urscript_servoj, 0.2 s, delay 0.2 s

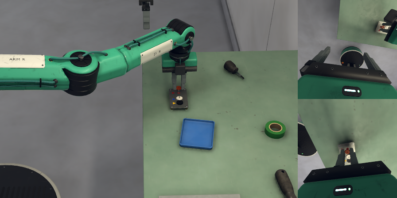R joints 80 -6 -85 37 78 -85 -48, 752 49 891, 1 0 -100, 100 2 1, 16. L joints 73 34 -54 89 74 -115 47, 648 229 1052, 0 0 -100, 0 -100 0, 110. Torso joints 639. Camera 644 -1241 1935, 0 76 -65, 100 -2 -1
servoj([1.3983, -0.1066, -1.4765, 0.6395, 1.3679, -1.4889, -0.8419]) # right
rq_move(217) # right
servoj([1.2708, 0.5958, -0.9379, 1.5581, 1.2879, -2.0121, 0.8194]) # left
rq_move(0) # left
set_torso([0.639])

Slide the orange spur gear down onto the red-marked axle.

servoj([1.3862, -0.1112, -1.4779, 0.6265, 1.3606, -1.4769, -0.8494]) # right
rq_move(255) # right
